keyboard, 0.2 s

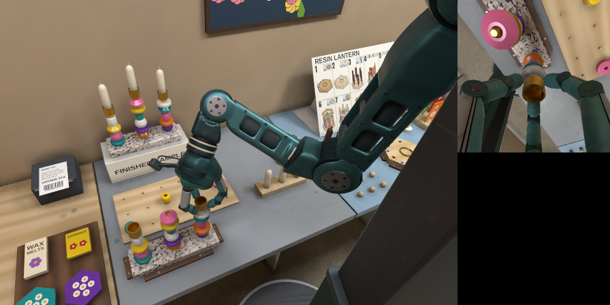R -50 561 430, 0 100 1, 54 -1 84, 32, tips 0 -25 153, 21 12 153, -21 12 152. Base. Camera 730, 2 68 73, 100 -3 0

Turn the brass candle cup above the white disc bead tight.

> e1 x20 thumb 0 6 0 index -4 -3 0 middle 4 -2 1
